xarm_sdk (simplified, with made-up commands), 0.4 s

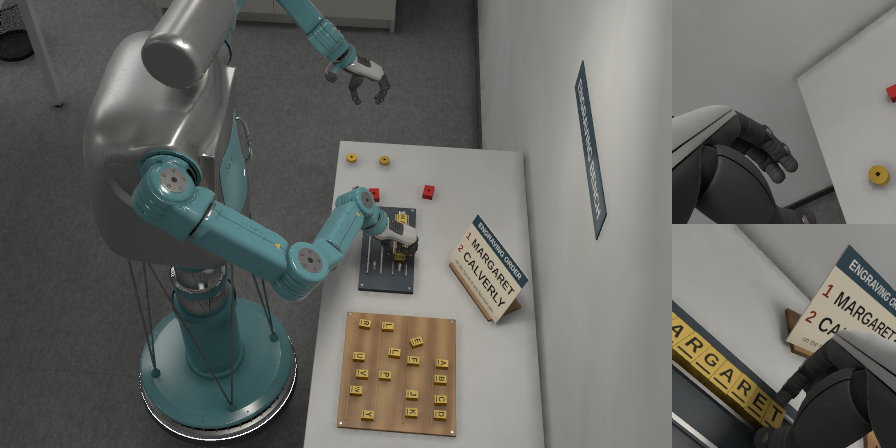R 512 -16 831, 4 0 -100, 100 -1 4, 13, tips 15 27 124, 15 65 126, 6 45 63. L 407 369 979, 0 -1 -100, -97 -24 0, 35, tips 15 -22 124, 24 -72 125, 6 -72 125. Base. Camera 458 -1265 2446, -5 64 -77, 100 8 0
right.set_servo_cartesian([512.2, -16.2, 831.3, 178.0, 0.2, 89.6])
right.set_gripper_position(118)
right.move_thumb(15.1, 26.5, 124.4)
right.move_index(15.0, 65.2, 125.6)
right.move_middle(6.5, 44.5, 63.2)
left.set_servo_cartesian([407.4, 369.3, 978.7, -179.8, -0.4, -75.9])
left.set_gripper_position(313)
left.move_thumb(15.3, -21.9, 124.0)
left.move_index(23.6, -72.0, 125.1)
left.move_middle(6.1, -72.5, 124.8)
base.move(0.0, 0.0, 0.0)

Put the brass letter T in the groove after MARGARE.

right.set_servo_cartesian([518.9, -39.9, 859.5, 178.0, 0.2, 89.6])
right.set_gripper_position(170)
right.move_thumb(15.1, 22.5, 124.4)
right.move_index(15.1, 71.0, 125.6)
right.move_middle(6.5, 44.5, 65.2)
left.set_gripper_position(317)
left.move_thumb(15.4, -21.5, 124.1)
left.move_index(23.5, -72.1, 125.2)
left.move_middle(6.1, -72.7, 124.9)
base.move(-0.1, -0.1, 0.0)
